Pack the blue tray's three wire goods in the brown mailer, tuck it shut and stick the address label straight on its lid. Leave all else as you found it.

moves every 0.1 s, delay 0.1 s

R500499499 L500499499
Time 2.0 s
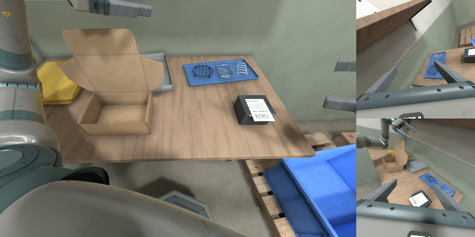C553 R590551313430540559561490579128e664586223 L474526377567527569558540429128e378574332

B497501505
B491502519
B482504537
B474506553
R496498497 B469508562
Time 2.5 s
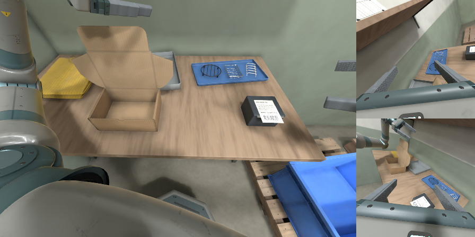C553 R589551312430540559561490579128e664586222 L474526377567527569558540429128e377574331

B468508566
B470507563
B474506554
B481504539
B490502521
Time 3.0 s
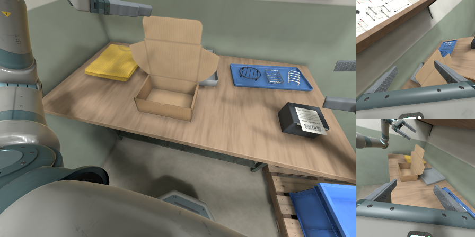C553 R590551313430540559561490579128e665586223 L474525378567527569558540429128e379574332

hold
hold
hold
L498498497
hold
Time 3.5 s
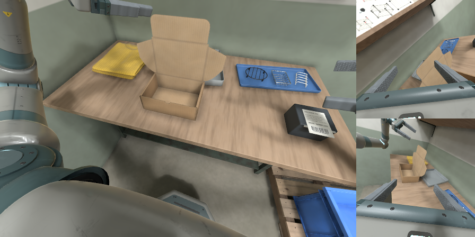C553 R590551313430540559561490579128e664586222 L474526377567527569558540429128e378574332

hold
hold
hold
hold
hold
R499498499 L499498499
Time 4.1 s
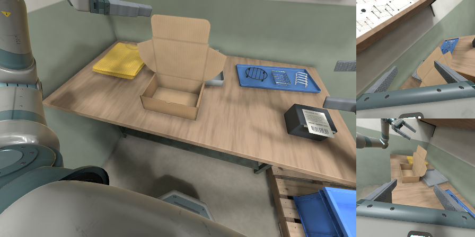C553 R590551313430540559561490579128e664586223 L474526377567527569558540429128e378574332

R500494499e500495501 L500494499e501495501
R500486499e500487501 L500486499e501487501
R500476499e500478502 L500476499e502478502
R500468498e500472504 L499468498e502471503
R499467498e500470504 L499467498e502470503
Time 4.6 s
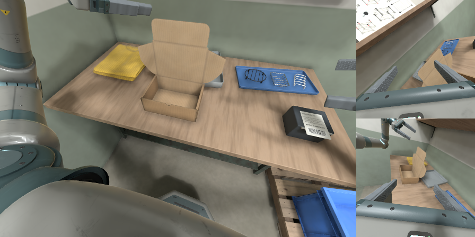C553 R590550313430540559561490579128e664586223 L474525377567527569558540429128e378573332

R499470499e500472502 L499470499e501472501
R499471499e500472501 L500470499e501472501
R500472499e500473501 L500471499e501473500
R500472499e500474501 L500472499e501473501
R500474499e500476501 L499474499e501476500
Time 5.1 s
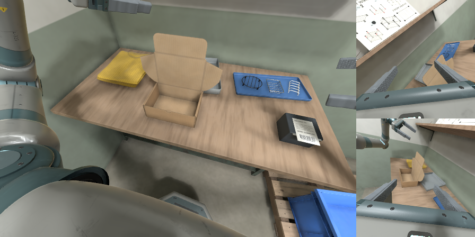C553 R590549313430540559561490579128e665586224 L474524377567527569558540429128e378574332

R500478499e499478499 L499478499e500479499
R500485499e498484497 L499484499e499485497
hold
L500497498
hold
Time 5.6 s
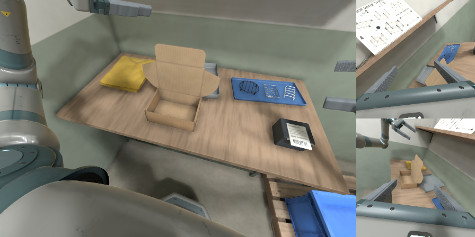C553 R590552313430540559561490579128e664587222 L474526377567527569558540429128e378574332

hold
hold
hold
R501504506499502499500 L496507499499500500460
R504510516497504499500 L491516499497501501460
R507520531494507498500 L484532499494502502460
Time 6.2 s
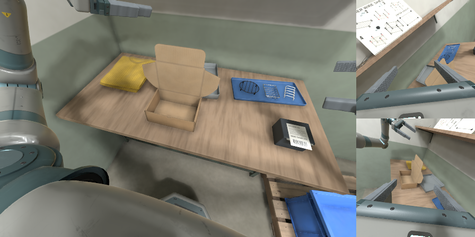C553 R590553315431541560562491578128e664587223 L473528377567528569557539428099e376576330

R510527543492510497500 L478544498491502503460
R512534552490513496500 L474554498489502504460e480531466
R514537556490514496500 L472559497489503504460
R515537557490514496500 L471561497488503504488
R516538557490514496500 L470563497488503504500
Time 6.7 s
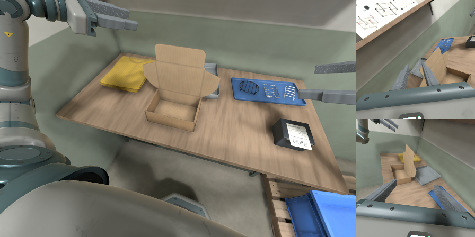C553 R594565333442551563572497569128e662587236 L465547377568539562553532422040e369589316

R516538557489515495500 L470563497488503505500
R516539558489515495500 L471562497488503505500
R515539558489515495500 L471561497488503505500
R515539557490515496500 L471561497488502505500
R516538557490515496500 L471561497488502505500e502528474
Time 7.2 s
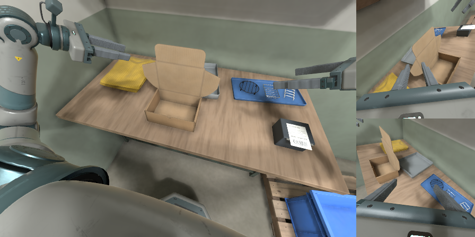C553 R600581357458564564584502554128e656589254 L453573376568552551548521415040e369605303

R516537556490515496500 L471562496488503505500e502525475
R516537556489515495500 L471561496487503505500e501521476
R515537556489514495500 L471561496487503505500
R515538556489514495500 L471559497488502505500
R516538556490515495500 L473556497489502504500
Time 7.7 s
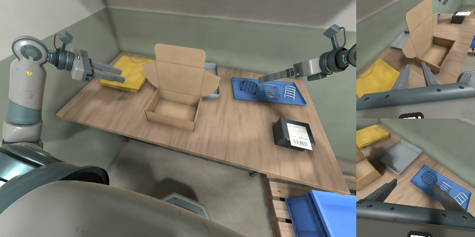C553 R607597381474576560593504535128e646588273 L441598375566564538544508410040e370614292

R517538555490515495500 L478546497491502503500
R516538554490515496500 L484533497493502503500
R515539552490514496500 L490519497
R513541548491513496500
R511546539494510496500
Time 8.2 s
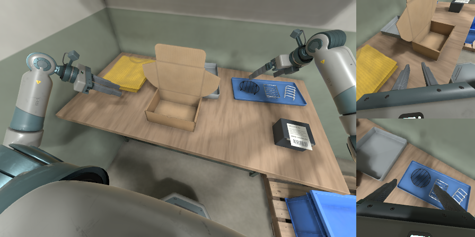C553 R613615406491586549599502514128e630583292 L433615374565571529541500409040e370616287

R507549529496507497500
R505545518
R503536510
R502522504 L501498499
R500510501
